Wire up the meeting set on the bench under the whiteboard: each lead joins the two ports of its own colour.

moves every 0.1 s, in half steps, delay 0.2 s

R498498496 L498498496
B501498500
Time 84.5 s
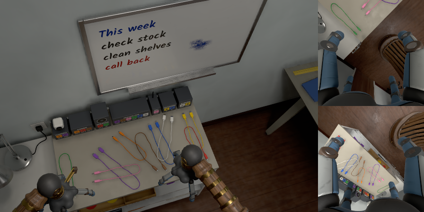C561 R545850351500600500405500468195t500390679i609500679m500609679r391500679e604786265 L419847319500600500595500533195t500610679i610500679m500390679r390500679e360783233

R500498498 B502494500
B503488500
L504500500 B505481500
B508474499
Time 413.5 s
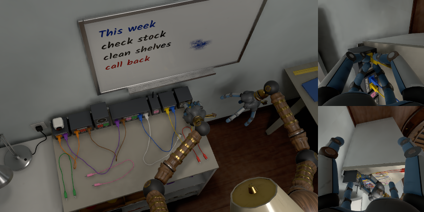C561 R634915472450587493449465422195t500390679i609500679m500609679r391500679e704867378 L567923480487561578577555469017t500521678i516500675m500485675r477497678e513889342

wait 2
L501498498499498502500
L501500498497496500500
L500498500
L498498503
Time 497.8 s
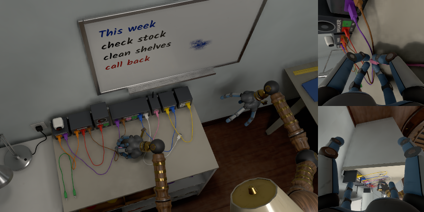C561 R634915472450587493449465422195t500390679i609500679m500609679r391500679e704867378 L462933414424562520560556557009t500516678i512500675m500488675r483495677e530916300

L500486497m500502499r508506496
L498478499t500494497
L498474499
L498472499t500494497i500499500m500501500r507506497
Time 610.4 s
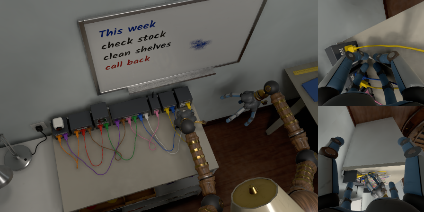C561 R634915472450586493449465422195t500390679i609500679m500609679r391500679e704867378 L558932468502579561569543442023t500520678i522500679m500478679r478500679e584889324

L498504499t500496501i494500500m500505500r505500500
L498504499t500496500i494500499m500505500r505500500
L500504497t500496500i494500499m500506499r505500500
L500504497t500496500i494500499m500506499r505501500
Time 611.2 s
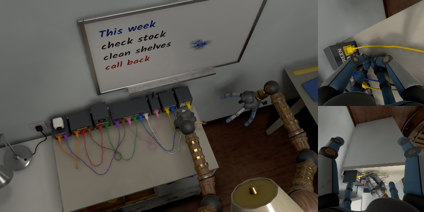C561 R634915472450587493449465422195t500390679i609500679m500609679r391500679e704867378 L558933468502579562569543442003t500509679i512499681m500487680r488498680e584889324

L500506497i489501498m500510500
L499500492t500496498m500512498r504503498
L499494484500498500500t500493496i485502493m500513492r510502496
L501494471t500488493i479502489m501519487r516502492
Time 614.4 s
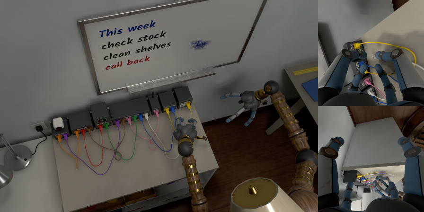C561 R634915472450587493449465422195t500390679i609500679m500609679r391500679e704867379 L558923451506561579567556451042t500531679i530500678m500469679r469500679e578907297

L493512520500468500500
L495512518500468500500
L496514517500470500500
L498516513500478500500
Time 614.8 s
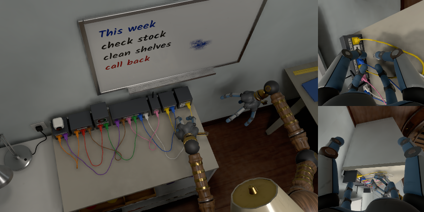C561 R634915472450587493449465422195t500390679i609500679m500609679r391500679e704867379 L556926456487562578577555469042t500531679i530500678m500469679r469500679e588900300

L498518510500486500500
L499516504500492500500
L498512499
L500506497e504494505
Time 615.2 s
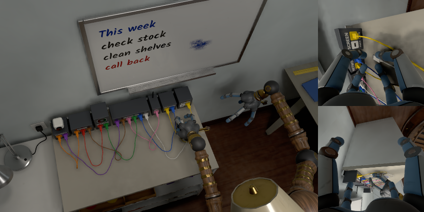C561 R634915472450587493449465422195t500390679i609500679m500609679r391500679e704867379 L556930458479562576580555478042t500531679i530500678m500469679r469500679e592896303

Lt500498500i498500500m500503500r502501500e504494505
L498504499t500492500i492500500m500509499r507501500
Lt500499500i498500500m500503499r501501500
L498504499t500495498i492500497m500508496r507501497
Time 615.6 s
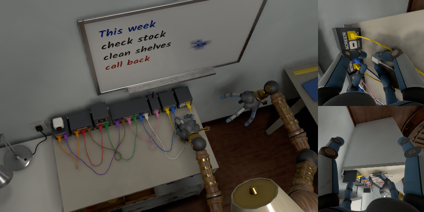C561 R634915472450587493449465422195t500390679i609500679m500609679r391500679e704867379 L556931458478562576580555478038t500528678i530500679m500471679r471499678e593895303

Lt500492496i487500494m500513494r513501494
L500502497t500490496i486500493m500514494r514502494
L498502499t500493497i492500496m500508497r509502496
Lt500498499i502500501m500498501r503504499
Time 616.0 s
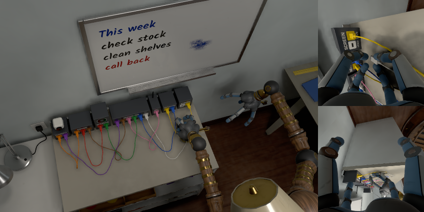C561 R634915472450587493449465422195t500390679i609500679m500609679r391500679e704867379 L556932458478562575580555478018t500522677i516500674m500485674r480496676e592896303

Lt500499500i506500504m500494503r501505500
hold
L500498497
L500492497m500500501
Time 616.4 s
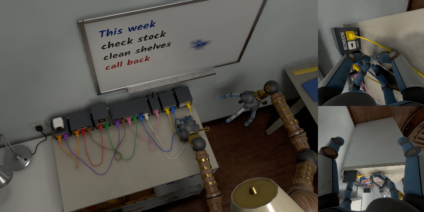C561 R634915472450587493449465422195t500390679i609500679m500609679r391500679e704867379 L556932458478562576580555478020t500522677i518500676m500482675r479496677e592896303

L500486497
L500478497i499500500
L500472497t500497499
L498472499
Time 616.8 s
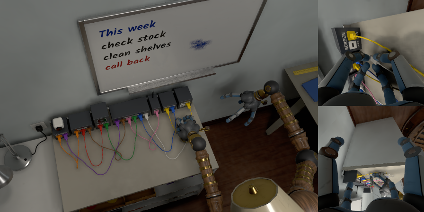C561 R634915472450587493449465422195t500390679i609500679m500609679r391500679e704867379 L556930458478562576580555478021t500523678i519500676m500482676r479497677e593895303

L498474499
L497482498
L498490496
hold
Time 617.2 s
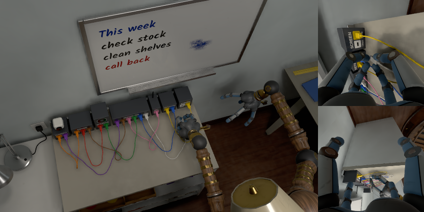C561 R634915472450587493449465422195t500390679i609500679m500609679r391500679e704867378 L556925458478562576580555478021t500523678i518500676m500482676r479497677e594894304

hold
hold
L506492512502498497500t500494497i496500498m500504498r508503497
L514484525503496492500t500493496i494500496m500506496r510503495
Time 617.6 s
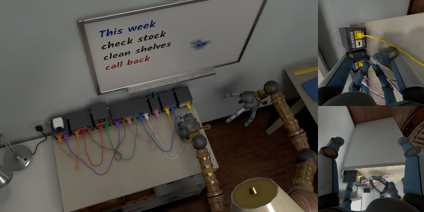C561 R634915472450587493449465422195t500390679i609500679m500609679r391500679e704867379 L556924459478562576581555478021t500522678i518500676m500482676r479497677e594894304

L517486531505494489500t500492496i494500496m500507496r511504495
L519496533505494489500i496500498m500504498
L512502528504494491500t500492497i497500499m500503499r510506496
L506504519t500490496i495500498m501505498r512507494
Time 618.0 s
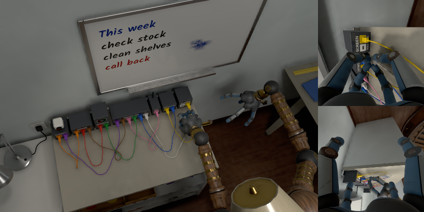C561 R634915472450587493449465422195t500390679i609500679m500609679r391500679e704867378 L560923465479561576585550483013t500521677i513500673m499488673r481494676e597889310

L504502512502500497500t500492496i497500499m501503499r510508495
L501502506t500494496i500499500m501500500r508508496
L499500502501500498500r508509496
Lt500494497
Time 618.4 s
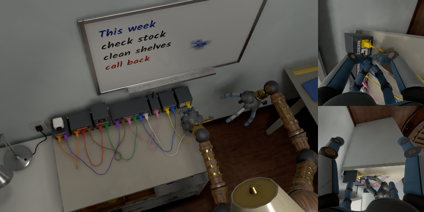C561 R634915472450587493449465422195t500390679i609500679m500609679r391500679e704867378 L561924469480561577587548485011t500520677i511501673m499490673r482494676e597887313

hold
L500498497
hold
hold
